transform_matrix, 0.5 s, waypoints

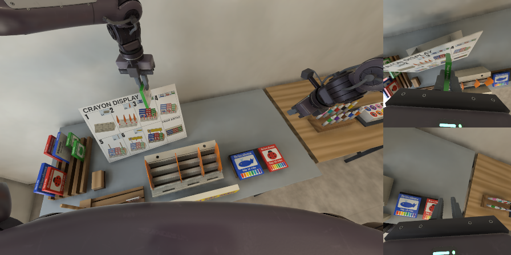R 510 -395 293, 39 0 -92, 53 -82 22, 18. L 580 186 349, -1 -1 -100, -4 -100 1, 12. Base. Head 0 57. Camera 124 3 769, 54 0 -84, 0 -100 0
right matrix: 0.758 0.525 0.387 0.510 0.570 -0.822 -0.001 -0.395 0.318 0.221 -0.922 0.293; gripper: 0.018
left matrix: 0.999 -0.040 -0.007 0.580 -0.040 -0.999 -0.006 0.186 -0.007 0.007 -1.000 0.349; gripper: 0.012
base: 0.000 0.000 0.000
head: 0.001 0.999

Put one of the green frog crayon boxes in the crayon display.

right matrix: 0.759 0.525 0.385 0.511 0.568 -0.823 0.003 -0.399 0.318 0.217 -0.923 0.291
left matrix: 0.999 -0.041 -0.009 0.581 -0.041 -0.999 -0.002 0.182 -0.009 0.002 -1.000 0.349; gripper: 0.000
base: 0.000 -0.001 -0.001
